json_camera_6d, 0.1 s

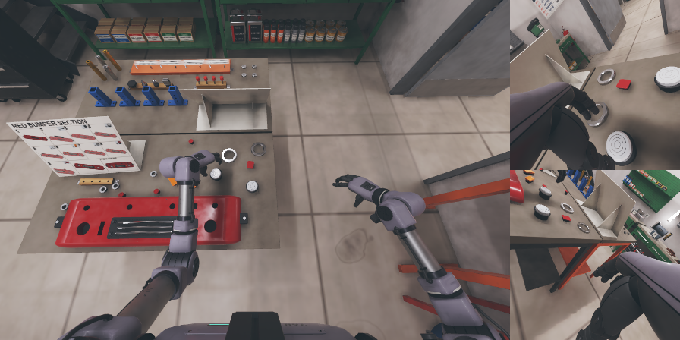R 390 102 746, -1 34 94, -57 -77 27, 96, tips 15 -12 123, 26 105 124, 5 106 125, -16 106 122, -40 102 103. L -201 -10 815, 2 34 94, -63 73 -25, 68, tips 15 -5 124, 24 -88 125, 5 -88 126, -11 -40 66, -27 -38 59. Base. Head 0 69. Camera 875, 0 -36 -93
{"right": {"position": [0.390, 0.102, 0.746], "rotation": [-0.819, 0.536, -0.203, -0.573, -0.774, 0.269], "gripper": 0.096, "thumb": [0.015, -0.012, 0.123], "index": [0.026, 0.105, 0.124], "middle": [0.005, 0.106, 0.125], "ring": [-0.016, 0.106, 0.122], "little": [-0.040, 0.102, 0.103]}, "left": {"position": [-0.201, -0.010, 0.815], "rotation": [0.773, 0.589, -0.234, -0.634, 0.731, -0.252], "gripper": 0.068, "thumb": [0.015, -0.005, 0.124], "index": [0.024, -0.088, 0.125], "middle": [0.005, -0.088, 0.126], "ring": [-0.011, -0.040, 0.066], "little": [-0.027, -0.038, 0.059]}, "base": [0.000, 0.000, 0.000], "head": [-0.001, 1.201]}

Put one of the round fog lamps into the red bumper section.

{"right": {"position": [0.391, 0.101, 0.746], "rotation": [-0.819, 0.536, -0.203, -0.573, -0.774, 0.269], "gripper": 0.096, "thumb": [0.015, -0.012, 0.123], "index": [0.026, 0.105, 0.124], "middle": [0.005, 0.106, 0.125], "ring": [-0.016, 0.106, 0.122], "little": [-0.040, 0.102, 0.103]}, "left": {"position": [-0.201, -0.010, 0.816], "rotation": [0.774, 0.589, -0.233, -0.633, 0.733, -0.251], "gripper": 0.068, "thumb": [0.015, -0.005, 0.124], "index": [0.024, -0.088, 0.125], "middle": [0.005, -0.088, 0.126], "ring": [-0.011, -0.040, 0.065], "little": [-0.027, -0.038, 0.059]}, "base": [0.000, 0.000, 0.000], "head": [-0.002, 1.201]}
